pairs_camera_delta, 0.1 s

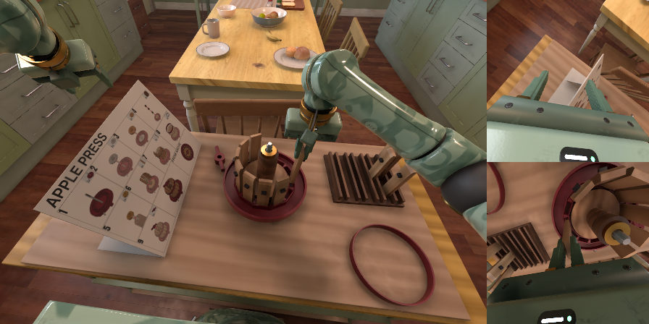R 149 -22 519, -1 62 78, -99 -12 9, 11. L -365 -184 480, -18 8 98, 95 -25 19, 72. Base. Head 7 52. Camera 597, 0 -62 -78

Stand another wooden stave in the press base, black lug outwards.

R: position x=+1 y=+6 z=+6 rotation rx=+0.0 ry=+0.1 rz=-0.7 grip=-11 | L: position x=+0 y=+0 z=+0 | base forward=+0 left=+0 turn_left=+0.0
